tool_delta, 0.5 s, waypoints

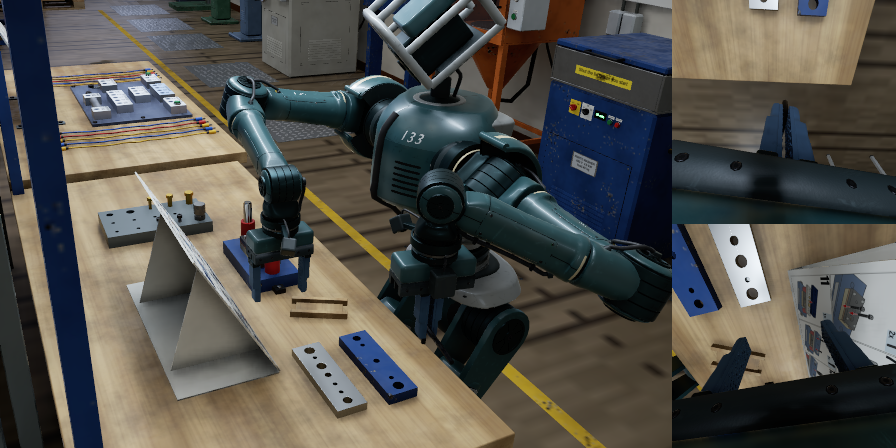R -78 663 1095, -1 100 1, -89 0 -45, 80. L 153 570 847, 0 100 1, 96 0 28, 5. Base. Camera 809, 2 43 90, 100 -4 0

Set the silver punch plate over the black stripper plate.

R609452600500501500500 L500500500500500500495
